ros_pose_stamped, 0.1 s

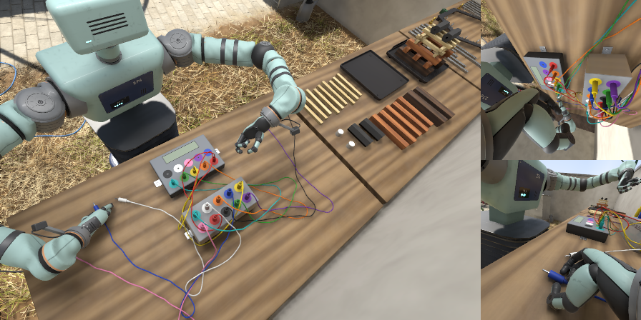R 380 -296 819, -58 6 -81, 10 100 0, 10, tips 14 23 91, 14 56 91, 5 37 62. L 590 109 1031, 41 -91 -10, 68 24 69, 11, tips 14 -23 90, 14 -56 91, 6 -37 62. Base. Camera 758 -167 1584, -25 41 -88, 68 72 14
right_pose: {position: {x: 0.3796, y: -0.2957, z: 0.8187}, orientation: {x: -0.047, y: -0.950, z: -0.015, w: 0.307}}
right_gripper: {position: 0.0104}
right_thumb: {thumb_x: 0.0145, thumb_y: 0.0234, thumb_z: 0.0905}
right_index: {index_x: 0.0144, index_y: 0.0560, index_z: 0.0913}
right_middle: {middle_x: 0.0053, middle_y: 0.0367, middle_z: 0.0623}
left_pose: {position: {x: 0.5898, y: 0.1093, z: 1.0305}, orientation: {x: 0.605, y: 0.426, z: -0.124, w: 0.661}}
left_gripper: {position: 0.0108}
left_thumb: {thumb_x: 0.0143, thumb_y: -0.0231, thumb_z: 0.0904}
left_index: {index_x: 0.0143, index_y: -0.0560, index_z: 0.0915}
left_middle: {middle_x: 0.0057, middle_y: -0.0369, middle_z: 0.0621}
base: {forward: 0.0000, left: 0.0000, turn_left: 0.000}

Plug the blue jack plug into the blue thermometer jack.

right_pose: {position: {x: 0.3796, y: -0.2956, z: 0.8179}, orientation: {x: -0.047, y: -0.951, z: -0.015, w: 0.306}}
right_gripper: {position: 0.0105}
right_thumb: {thumb_x: 0.0140, thumb_y: 0.0234, thumb_z: 0.0909}
right_index: {index_x: 0.0143, index_y: 0.0552, index_z: 0.0917}
right_middle: {middle_x: 0.0053, middle_y: 0.0368, middle_z: 0.0625}
left_pose: {position: {x: 0.5897, y: 0.1094, z: 1.0305}, orientation: {x: 0.604, y: 0.426, z: -0.124, w: 0.661}}
left_gripper: {position: 0.0104}
left_thumb: {thumb_x: 0.0138, thumb_y: -0.0235, thumb_z: 0.0904}
left_index: {index_x: 0.0138, index_y: -0.0558, index_z: 0.0913}
left_middle: {middle_x: 0.0057, middle_y: -0.0370, middle_z: 0.0622}
